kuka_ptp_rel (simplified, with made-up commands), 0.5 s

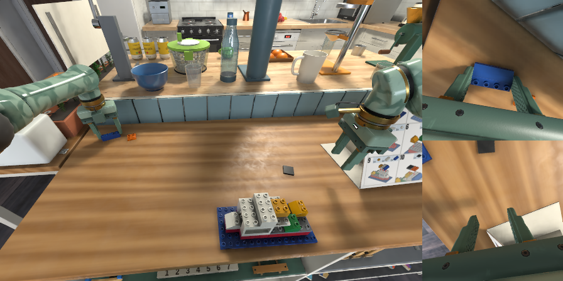R joints 98 47 -75 89 -138 124 83, 581 -286 91, 0 1 -100, 100 8 0, 48. L joints 104 45 -98 41 126 -100 63, 640 490 21, 0 1 -100, 59 -81 -1, 62. Torso joints 195. Base. Head 10 42. Camera 215 15 434, 73 13 -67, 17 -98 0

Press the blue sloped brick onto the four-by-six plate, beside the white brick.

R: PTP_REL {A1 -0.05, A2 -0.05, A3 -0.02, A4 -0.09, A5 0.00, A6 -0.05, A7 -0.01}
L: PTP_REL {A1 7.75, A2 6.11, A3 -0.61, A4 19.31, A5 2.82, A6 -7.84, A7 -5.80}
L: GRIP(52.7)
